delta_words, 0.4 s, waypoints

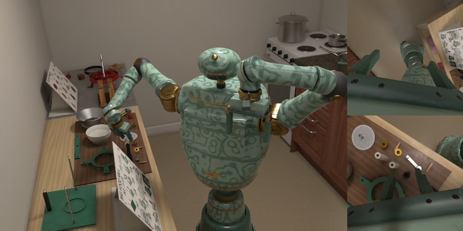R -312 1016 1694, 23 91 35, 84 0 -54, 45. L 195 623 1022, -4 100 -6, -86 0 51, 110. Base. Camera 1168, -3 47 88, 100 6 0

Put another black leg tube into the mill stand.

R left 1 down 55 cw 15 L right 0
